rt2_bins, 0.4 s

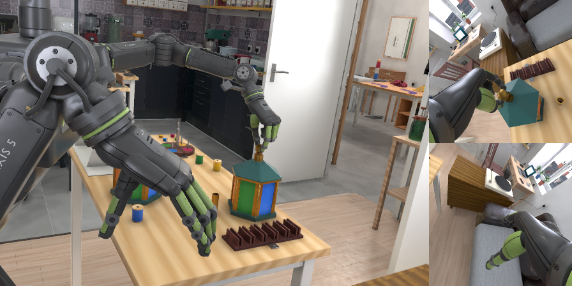R 331 -458 1102, 0 0 -100, 100 0 0, 96, tips 15 -12 123, 21 106 124, 4 106 125, -13 107 122, -28 104 102. L 578 252 1013, 0 -1 -100, -66 75 -1, 7, tips 4 -32 124, 25 -64 126, 7 -45 70, -10 -42 62, -22 -41 56. Base. Camera 360 -902 1356, 7 96 -29, 99 -4 10

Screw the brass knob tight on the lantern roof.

0 128 128 128 128 128 128 0 128 128 128 128 128 128 128 128 128 128 128 128 128 128 128 128 128 128 128 128 128 246 119 139 131 135 118 131 128 128 128 128 128 128 128 128 128 128 128 128
